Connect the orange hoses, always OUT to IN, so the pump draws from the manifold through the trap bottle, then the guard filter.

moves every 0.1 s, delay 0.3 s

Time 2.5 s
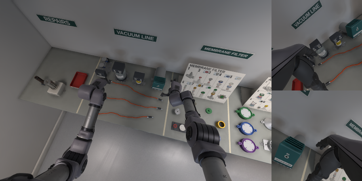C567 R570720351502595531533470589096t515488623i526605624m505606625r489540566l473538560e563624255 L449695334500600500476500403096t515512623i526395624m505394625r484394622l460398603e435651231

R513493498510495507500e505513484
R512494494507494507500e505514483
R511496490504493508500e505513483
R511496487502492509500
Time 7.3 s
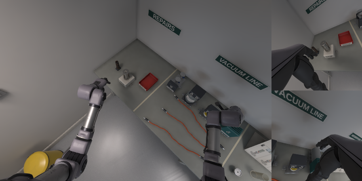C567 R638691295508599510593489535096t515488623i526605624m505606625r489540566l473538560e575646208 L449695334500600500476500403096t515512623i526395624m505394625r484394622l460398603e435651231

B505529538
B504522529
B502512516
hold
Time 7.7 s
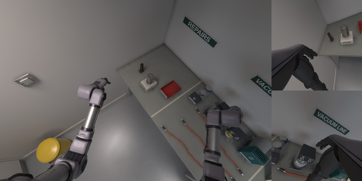C567 R638691295508599510593489535096t515488623i526605624m505606625r489540566l473538560e575646207 L448695334500600500476500403096t515512623i526395624m505394625r484394622l460398603e435651231

hold
hold
hold
hold
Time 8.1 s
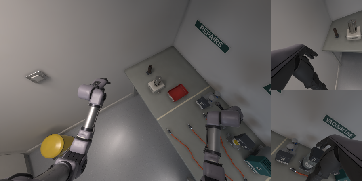C567 R638691295508599510593489535096t515488623i526605624m505606625r489540566l473538560e575646207 L449695334500600500476500403096t515512623i526395624m505394625r484394622l460398603e435651231

hold
hold
R500503500e500503500 L500503500e500503500
R500508500e500508500 L500508500e500508500
R500513500e500513500 L500513500e500513500
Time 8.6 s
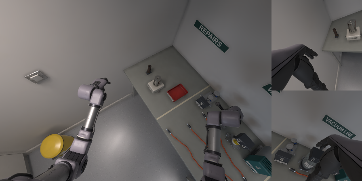C567 R638691295508599510593489535096t515488623i526605624m505606625r489540566l473538560e575646207 L449695334500600500476500403096t515512623i526395624m505394625r484394622l460398603e435651231

R500516500e500517500 L500516500e500517500
R500520500e500520500 L500520500e500520500
R500524500e499521500 L500525500e500521500
R500526500e499521501 L500526500e500521499
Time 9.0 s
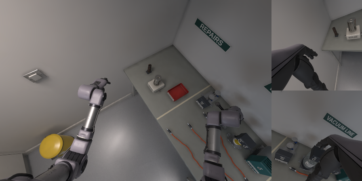C567 R638691295507599510593489535096t515488623i526605624m505606625r489540566l473538560e575646207 L449695334500600500476500403096t515512623i526395624m505394625r484394622l460398603e435651231

R500523500e499520500 L500523500e500520500
R500521500e500520500 L500521500e500520500
R500519500e500520500 L500519500e500520500
R500519500e500520500 L500519500e500520500
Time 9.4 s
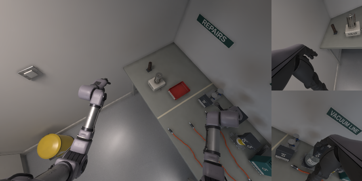C567 R638693295507599510593489535096t515488623i526605624m505606625r489540566l473538560e575647208 L449697334500600500476500403096t515512623i526395624m505394625r484394622l460398603e435651231

R500520500e500520500 L500520500e500520500
R500520500e500520500 L500520500e500520500
R500519500e500520500 L500519500e500520500
R500520500e500520500 L500520500e500520500
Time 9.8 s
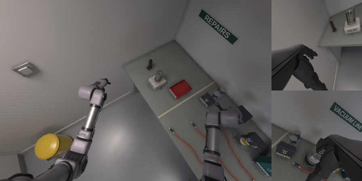C567 R638693295508599510593489535096t515488623i526605624m505606625r489540566l473538560e575647208 L449697334500600500476500403096t515512623i526395624m505394625r484394622l460398603e435651231

R500520500e500520500 L500519500e500520500
R500521500e500520500 L500520500e500520500
R500519500e500520500 L500519500e500520500
R500520500e500520500 L500520500e500520500
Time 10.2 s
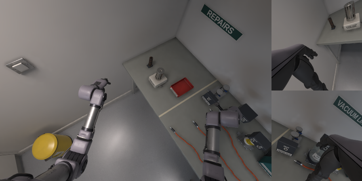C567 R638693295507599510593489535096t515488623i526605624m505606625r489540566l473538560e575647208 L449697334500600500476500403096t515512623i526395624m505394625r484394622l460398603e435651231

R500519500e500520499 L500520500e500521500
R500520500e500521500 L500520500e500521500
R500521500e500521500 L500521500e500521500
R500520500e500520500 L500520500e500520500
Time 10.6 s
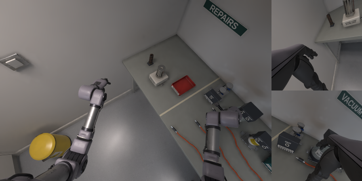C567 R638693295507599510593489535096t515488623i526605624m505606625r489540566l473538560e575647208 L449697334500600500476500403096t515512623i526395624m505394625r484394622l460398603e435651231

R500520500e500520500 L500520500e500520500
R500520500e500520500 L500519500e500520500
R500519500e500520500 L500519500e500520500
R500519500e500520500 L500520500e500520500
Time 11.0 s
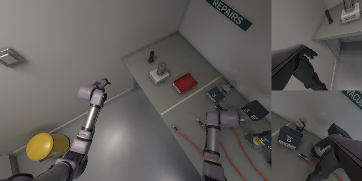C567 R638693295507599510593489535096t515488623i526605624m505606625r489540566l473538560e575647208 L449697334500600500476500403096t515512623i526395624m505394625r484394622l460398603e435651231

R500518500e501520499 L500519500e500521500
R500515499e501520499 L500515500e499521500
R500510500e501515499 L500510500e499515500
R500505500e501507500 L500505500e500507500
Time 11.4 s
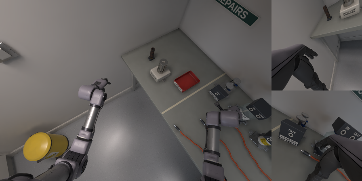C567 R638692295507599510593489535096t515488623i526605624m505606625r489540566l473538560e575647208 L449696334500600500476500403096t515512623i526395624m505394625r484394622l460398603e435651231

hold
hold
R500501500
hold
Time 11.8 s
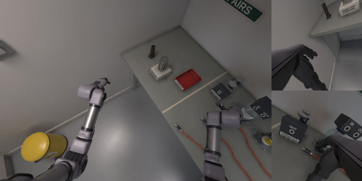C567 R638691295508599510593489535096t515488623i526605624m505606625r489540566l473538560e575647207 L449695334500600500476500403096t515512623i526395624m505394625r484394622l460398603e435651231

L500500500
R504498498t500503501i500497501m500496500
R511495494t500507501i499493501m500493500
R515493492t500510501i499490501m500490500
R514493493t500511501i499490500m500489500
R511496495t500510500i499490500m500489500
